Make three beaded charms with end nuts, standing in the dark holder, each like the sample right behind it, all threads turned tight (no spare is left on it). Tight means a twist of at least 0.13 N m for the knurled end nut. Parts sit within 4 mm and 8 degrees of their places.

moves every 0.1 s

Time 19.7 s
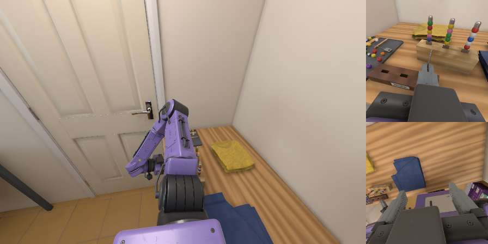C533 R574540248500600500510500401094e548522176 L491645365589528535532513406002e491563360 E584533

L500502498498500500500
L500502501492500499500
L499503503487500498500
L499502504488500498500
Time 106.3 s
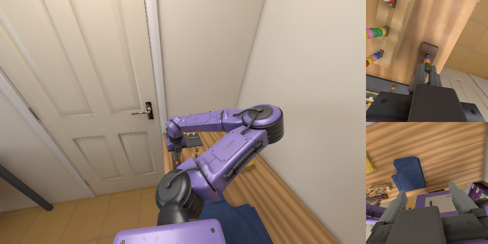C533 R574540248500600500510500401094e548522176 L491637366500600500406500467012e555550322 E584533

L500500500500543500500
L500500500500560500500e503506500
L500500500500566500500
L500500500500568500500e504508500
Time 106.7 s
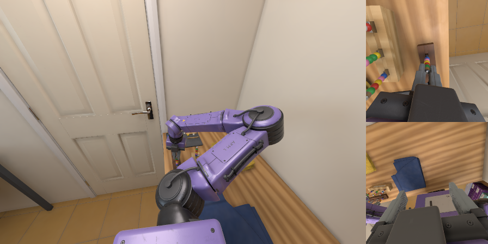C533 R574540248500600500510500401094e548522176 L491637366500600500403500526012e555551321 E584533

L500500500500568500500
L500500500500568500500e504508501
L500500500500567500500e504508501
L500500500500568500500e504509501
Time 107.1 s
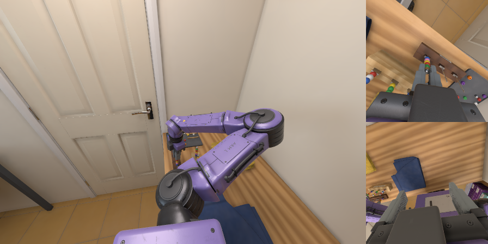C533 R574540248500600500510500401094e548522176 L491637366500600500453500588012e557554322 E584533

L500500500500568500500e504509501
L500500500500568500500e503509501
L500500499500567500500e503510501
L500500499500567500500e504511500
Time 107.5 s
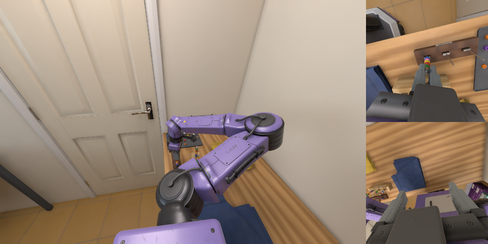C533 R574540248500600500510500401094e548522176 L491637366500600500533500594012e558557322 E584533

L500500500500568500500
L500500500500568500500e502510502
L500500500500568500500e504512501
L500500500500568500500e505516501
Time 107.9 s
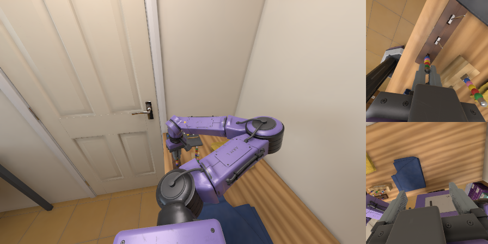C533 R574540248500600500510500401094e548522176 L491637366500600500592500540012e559561322 E584533

L500500500500568500500
L500500500500568500500e504514501
L500500500500567500500
L500500499500567500500e503516501
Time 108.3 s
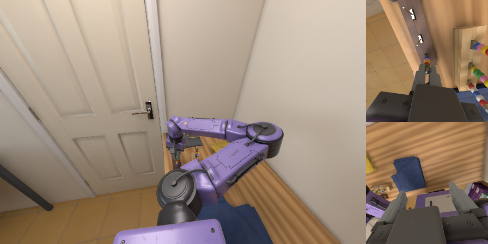C533 R574540248500600500510500401094e548522176 L491637366500600500592500460012e561566322 E584533

L500500499500567500500e503518501
L500500499500568500500
L500500500500568500500e503520501
L500500500500568500500
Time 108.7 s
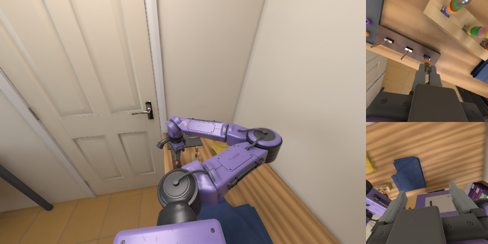C533 R574540248500600500510500401094e548522176 L491637366500600500533500406012e562572322 E584533

L499500500500568500500e503523501
L499500500500568500500
L500500500500564500500e502522500
L500500500500545500500
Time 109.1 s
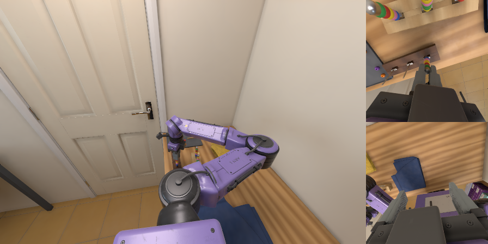C533 R574541248500600500510500401094e548522176 L491637366500600500454500411012e563579323 E584533

hold
hold
hold
hold
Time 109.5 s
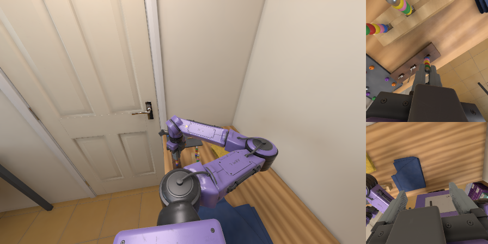C533 R574540248500600500510500401094e548522176 L491637366500600500437499422012e563581323 E584533

L500500500501483500510
L500500500501464500507e501488498
L500500499500446500500
L500500499500437500500e497480500
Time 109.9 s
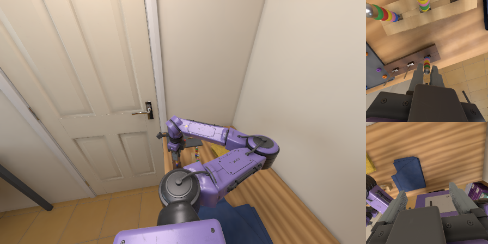C533 R574540248500600500510500401094e548522176 L491637366500600500468500405019e563578322 E584533

L500500500500433500500e497480500
L500500500500432500500e497483500
L500499500500432500500
L500500500500432500500e497482499
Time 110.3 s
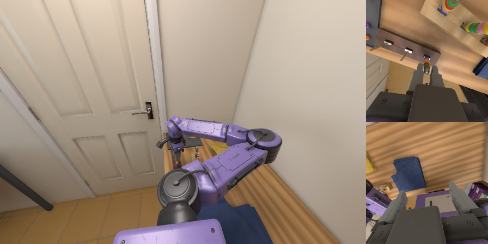C533 R574540248500600500510500401094e548522176 L491637366500600500547500412019e562571322 E584533

L500499500500431500500e496485500
L500500500500431500500
L500500500500431500500e495484500
L500500499500432500500e494485500
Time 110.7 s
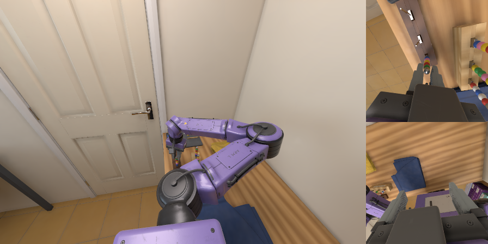C533 R574540248500600500510500401094e548522176 L491637366500600500597500476019e560565322 E584533

L500499499500432500500e496488499
L500499500500432499500
L500500500500431499500e496487500
L500500500500431500500
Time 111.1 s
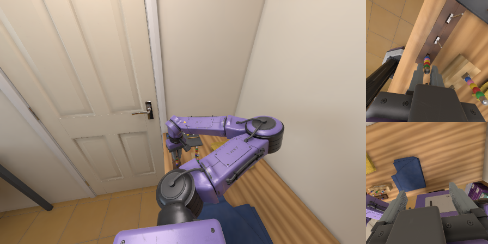C533 R574540248500600500510500401094e548522176 L491637366500600500583500555019e559559322 E584533

L500500500500431500500e497491499
L500500500500432500500e496491500
L500500500500432500500e496492500
L500500500500431500500e495491500
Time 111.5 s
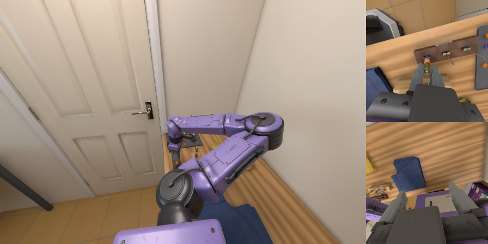C533 R574540248500600500510500401094e548522176 L491637366500600500515500599019e557556322 E584533

L500499500500431500500e496491499
L500499500500431500500e497492499
L500500500500431500500e497493500
L500500500500431500500e497493500
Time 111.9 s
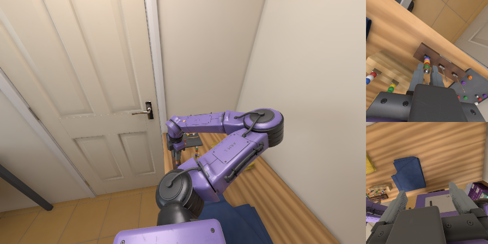C533 R574540248500600500510500401094e548522176 L491637366500600500437500577019e556553322 E584533

L500500500500432500500e497494499
L500500499500432500500
L500500499500432500500e497495499
L500499500500435500496
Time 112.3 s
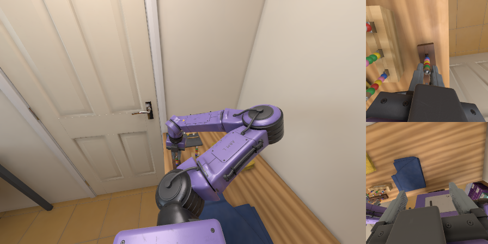C533 R574540248500600500510500401094e548521176 L491637366500600500400500506019e555550321 E584533

L500499500500453500500
L500500500500478500492e500500500
L500500500500514500500
L500500500500543500500e503506501
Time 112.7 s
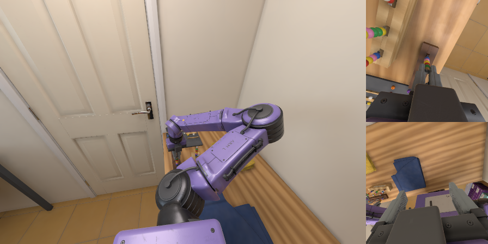C533 R574540248500600500510500401094e548521176 L491637366500600500404500471012e554550321 E584533

L500500500500561500500
L500500500500566500500e505507500
L500500500500567500500
L500500500500568500500e505508500
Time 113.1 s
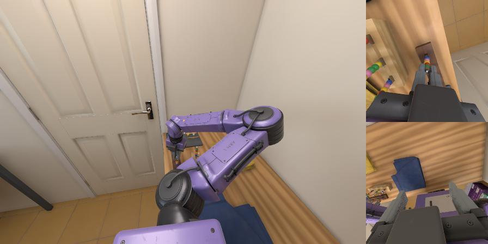C533 R574540248500600500510500401094e548522176 L491637366500600500411500545012e556552322 E584533

L500500500500568500500
L500500500500568500500e503508501
L500500500500567500500e503508501
L500500500500568500500e504510501
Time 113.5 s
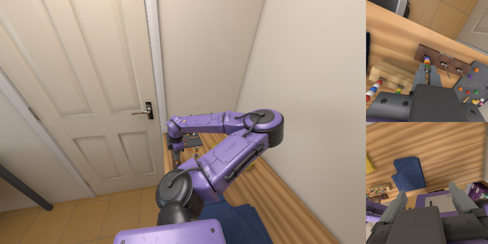C533 R574540248500600500510500401094e548522176 L491637366500600500472500596012e557554322 E584533

L500500500500568499500e504509501
L500500499500568500500
L500500499500567500500e504510500
L500500500500567500500
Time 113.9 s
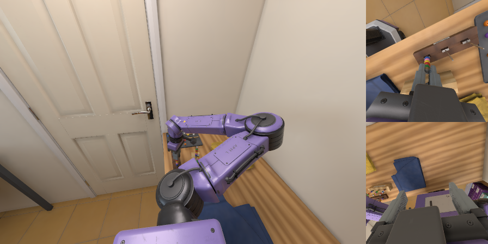C533 R574540248500600500510500401094e548521176 L491637366500600500552500586012e558557322 E584533

L500500500500568500500e503511502
L500500500500568500500e503513502
L500500500500568500500
L500500500500568500500e504515501
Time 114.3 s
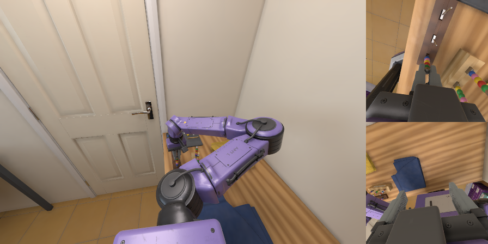C533 R574540248500600500510500401094e548522176 L491637366500600500598500521012e559561322 E584533

L500500500500568500500
L500500500500567500500e504516501
L500500500500567500500e504517501
L500500499500568500500
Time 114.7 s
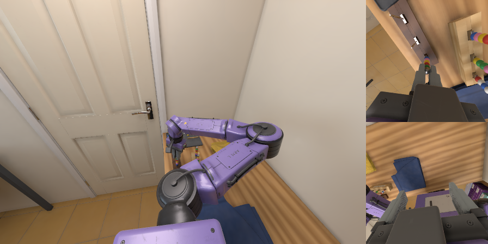C533 R574540248500600500510500401094e548522176 L491637366500600500582500442012e561567322 E584533

L500500499500568500500e503518501
L499500499500568500500
L499500500500567500500e502521502
L500500500500567500500
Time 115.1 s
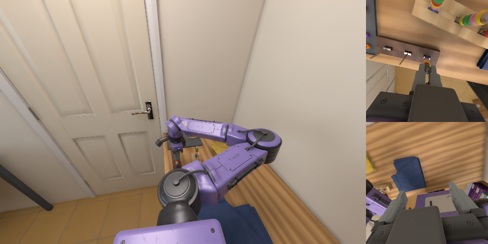C533 R574540248500600500510500401094e548522176 L491637366500600500513500401012e562573323 E584533

L500500500501568500500e504523499
L500500500501564500500
L500500500500545500500
L500500500500523500500
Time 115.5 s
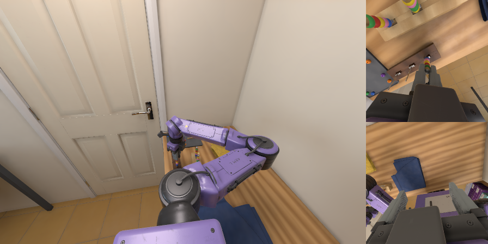C533 R574541248500600500510500401094e549522176 L491637366500600500442500418012e563580323 E584533

hold
hold
hold
L500500500500482500510e501497499
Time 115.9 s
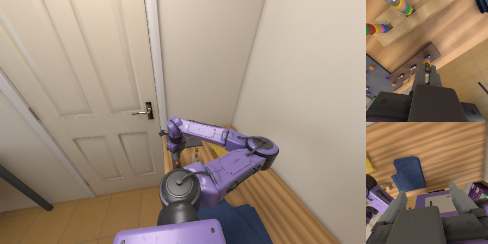C533 R574541248500600500510500401094e549522176 L491637366500600500437500422012e563580323 E584533

L500500500500464500507
L500500500500446500500e498483500
L500500499500438500500e497480500
L500500499500433500500e498482499
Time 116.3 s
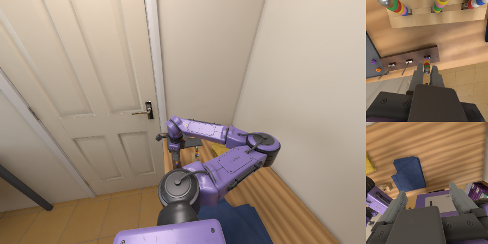C533 R574540248500600500510500401094e548522176 L491637366500600500487500401019e562575322 E584533

L500500499500432500500
L500500500500431500500e496482500
L500500500500432500500
L500499500500431500500e496485500
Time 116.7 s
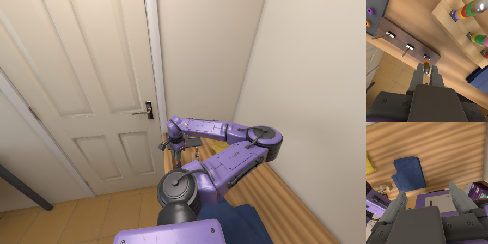C533 R574540248500600500510500401094e548522176 L491637366500600500564500423019e561568322 E584533

L500499500500432500500
L500500500500431500500e495485500
L500500500500432500500e495487500
L500500500500431500500e495488500
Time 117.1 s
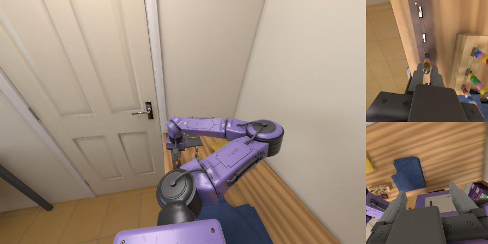C533 R574540248500600500510500401094e548522176 L491637366500600500600500496019e560563322 E584533

L500499500500431500500e495488500
L500500500500431499500e496488500
L500500500500432500500
L500500500500432500500e496490500
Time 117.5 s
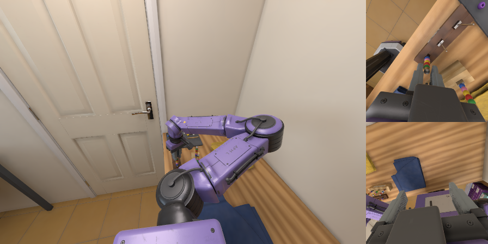C533 R574540248500600500510500401094e548522176 L491637366500600500570500571019e558558322 E584533

L500500500500432500500
L500500500500431500500e496491500
L500500499500431500500e495492500
L500499500500431500500e497494499
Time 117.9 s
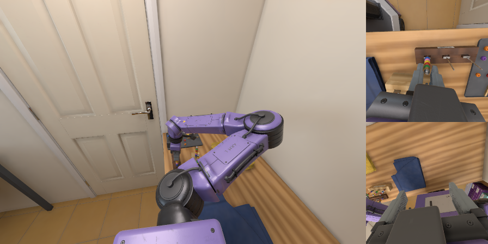C533 R574540248500600500510500401094e548522176 L491637366500600500494500600019e557555322 E584533

L500499500500431500500
L500499500500431500500e496493500
L500500500500432500500
L500500500500432500500e498496500
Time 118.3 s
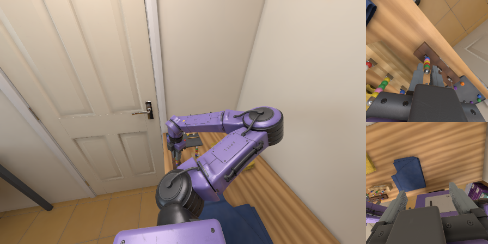C533 R574540248500600500510500401094e548522176 L491637366500600500422500563019e556552322 E584533

L500500500500431500500
L500500500500431500500e498497500
L500500500500435500496
L500500499500454500500
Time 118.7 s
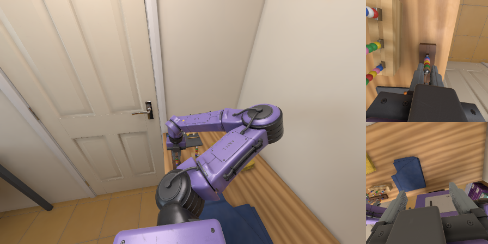C533 R574540248500600500510500401094e548522176 L491637366500600500401500485015e554550322 E584533

L500500499500479500492
L500500500500514500500e502503500
L500500500500542500500
L500500500500560500500e504507500
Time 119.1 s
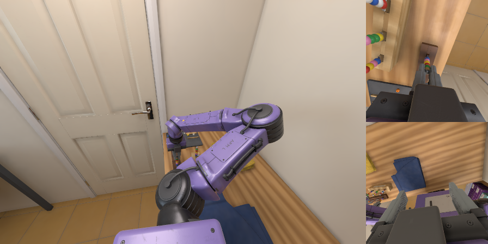C533 R574540248500600500510500401094e548522176 L491637366500600500401500486012e554550322 E584533

L500500500500566500500
L500500500501568500500e505508500
L500500500501568500500
L500500500501568500500e504508501
